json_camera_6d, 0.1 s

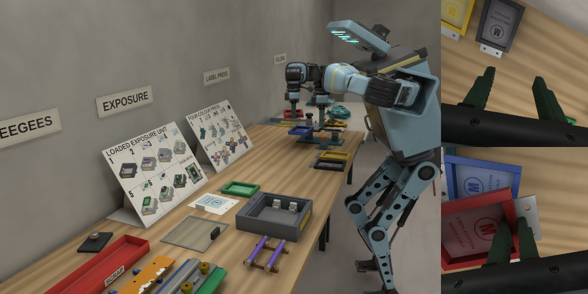R 375 -165 1768, 6 95 32, -16 32 -93, 11. L 437 -108 1489, 7 95 30, -29 31 -91, 52. Base. Camera 609, -6 -95 -31
{"right": {"position": [0.375, -0.165, 1.768], "rotation": [0.985, -0.008, -0.170, -0.159, 0.325, -0.932], "gripper": 0.011}, "left": {"position": [0.437, -0.108, 1.489], "rotation": [0.956, 0.027, -0.293, -0.287, 0.310, -0.906], "gripper": 0.052}, "base": [0.000, 0.000, 0.000]}

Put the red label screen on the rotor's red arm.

{"right": {"position": [0.376, -0.166, 1.767], "rotation": [0.985, -0.007, -0.170, -0.158, 0.326, -0.932], "gripper": 0.000}, "left": {"position": [0.439, -0.109, 1.489], "rotation": [0.955, 0.031, -0.294, -0.288, 0.309, -0.906], "gripper": 0.052}, "base": [-0.026, -0.030, -0.108]}
